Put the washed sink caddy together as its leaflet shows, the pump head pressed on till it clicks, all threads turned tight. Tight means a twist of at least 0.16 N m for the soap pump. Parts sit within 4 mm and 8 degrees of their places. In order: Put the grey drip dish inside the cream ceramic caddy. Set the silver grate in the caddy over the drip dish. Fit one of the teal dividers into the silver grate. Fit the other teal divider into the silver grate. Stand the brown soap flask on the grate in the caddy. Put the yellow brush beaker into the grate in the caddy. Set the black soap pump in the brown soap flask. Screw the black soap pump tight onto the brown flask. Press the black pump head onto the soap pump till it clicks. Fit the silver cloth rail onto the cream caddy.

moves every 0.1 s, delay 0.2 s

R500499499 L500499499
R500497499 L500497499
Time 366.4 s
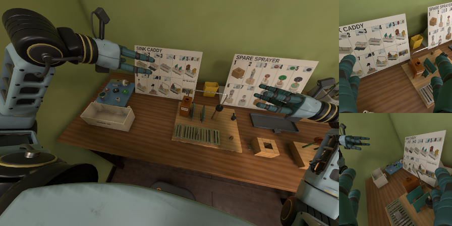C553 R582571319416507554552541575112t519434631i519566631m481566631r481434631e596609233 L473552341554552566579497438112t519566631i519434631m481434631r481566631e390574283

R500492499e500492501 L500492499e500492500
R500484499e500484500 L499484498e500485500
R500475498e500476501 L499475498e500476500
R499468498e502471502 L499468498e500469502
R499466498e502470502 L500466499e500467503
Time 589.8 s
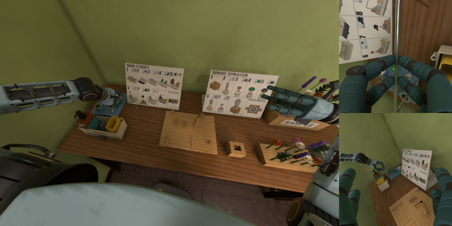C553 R589571317416507554552541575112t519434631i519566631m481566631r481434631e599607232 L423620358510584554486554417002t518510630i519492631m481491631r481510631e384532270

L443493494
L457495495
L473497496
L486498497
L495499498
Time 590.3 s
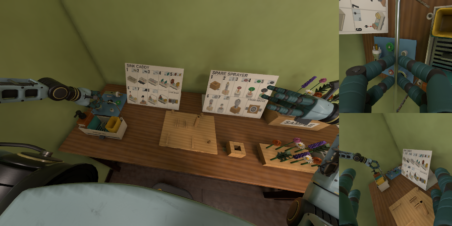C553 R589571317416507554552541575112t519434631i519566631m481566631r481434631e600607232 L399617355509584554487554417002t518510630i519492631m481491631r481510631e385525264

hold
hold
hold
hold
hold
hold
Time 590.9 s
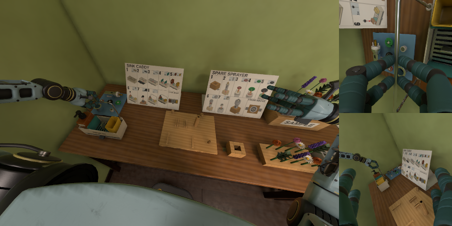C553 R589571317416507554552541575112t519434631i519566631m481566631r481434631e600607232 L397617355509584553487554417002t518510630i519492631m481491631r481510631e384526264

L501499498
Lt500498500i500504499
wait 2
L501501498500499500500
L501503497500498500500
L501505497500498499500
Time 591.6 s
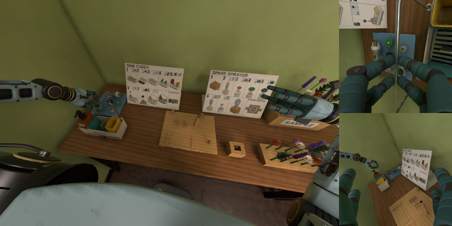C553 R589571317416507554552541575112t519434631i519566631m481566631r481434631e599607232 L397617355509584553487554417003t518511631i519492631m481491631r481510631e385526264

L501507497
L501509498500499500500
L500510499
L500513499499499500500
L500514500
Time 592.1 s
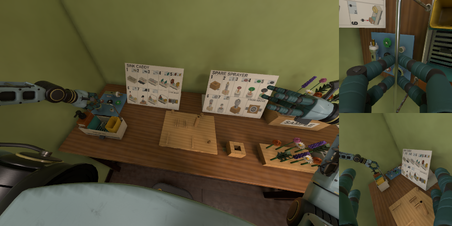C553 R589571317416507554552541575112t519434631i519566631m481566631r481434631e599607232 L397621355508584553489554416002t518511631i519492631m481491631r481510631e385526266

L501517501499500500500
L501517501498500500500
L500513500
hold
hold
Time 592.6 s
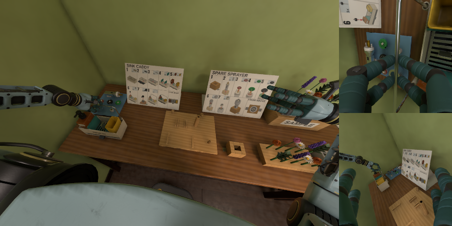C553 R589571317416507554552541575112t519434631i519566631m481566631r481434631e600607232 L397627355508585552490552415002t518511631i519492631m481491631r481510631e384531268

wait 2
L500500499
Li500502499m500503499r500496498
Lt500499500i500501500m500501500r500499500
Lt500501500i500499500m500499500r500501500
Lt500504500i500497500m500497500r500504500
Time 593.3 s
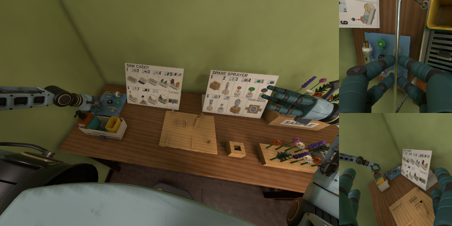C553 R589571317416507554552541575112t519434631i519566631m481566631r481434631e599607232 L397628355508585551489552415003t518510631i519492631m481491631r481509631e383532269

Lt500506500i500495500m500495500r500506500
Lt500506500i500492500m500493500r500507500
Lt500503500r500505500
hold
L500497498
L500489493
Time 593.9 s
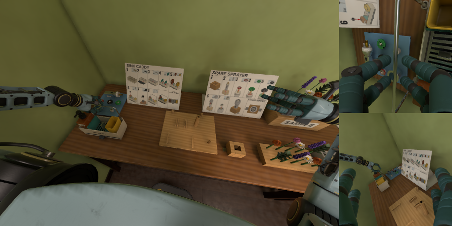C553 R589571317416507554552541575112t519434631i519566631m481566631r481434631e599607232 L397628355508585551489552415017t518517631i519484631m481484631r481516631e383532269

L499479485t500506500i500494500m500494500r500506500
L497472475
L495468466
L494467459
L493467455500500500500
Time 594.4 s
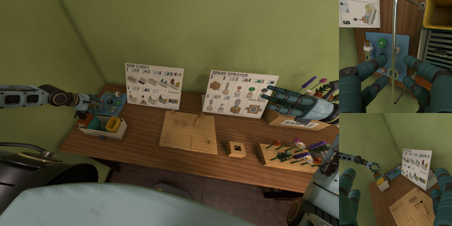C553 R589571317416507554552541575112t519434631i519566631m481566631r481434631e600607232 L396622350508585551489552415027t518522631i519479632m481479631r481521631e386523263

L493469456
L494473460
L496479468
L498485477
L499491486
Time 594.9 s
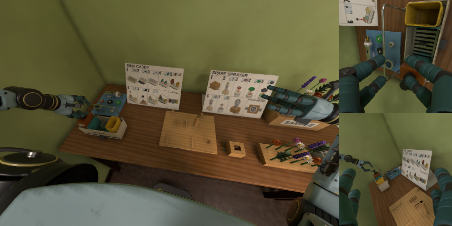C553 R589571317416507554552541575112t519434631i519566631m481566631r481434631e599607233 L394610335507585552489553416029t518523631i519477632m481477631r481523631e389515245

hold
hold
hold
hold
hold
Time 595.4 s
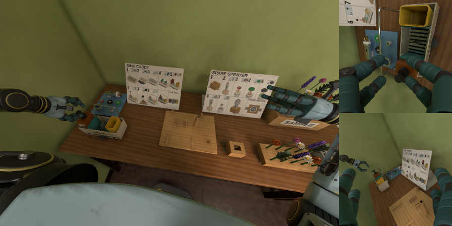C553 R589571317416507554552541575112t519434631i519566631m481566631r481434631e599607233 L393607330508585552489552415029t518523631i519477632m481477631r481523631e389515240

hold
hold
hold
hold
hold
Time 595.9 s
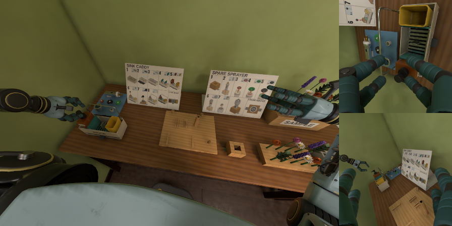C553 R589571317416507554552541575112t519434631i519566631m481566631r481434631e599607233 L393607330508585551489552415029t518523631i519477632m481477631r481523631e389515240

hold
hold
hold
hold
hold
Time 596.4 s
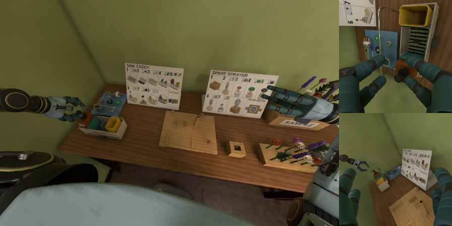C553 R589571317416507554552541575112t519434631i519566631m481566631r481434631e599607233 L393607330508585551489552415029t518523631i519477632m481477631r481523631e389515240

done
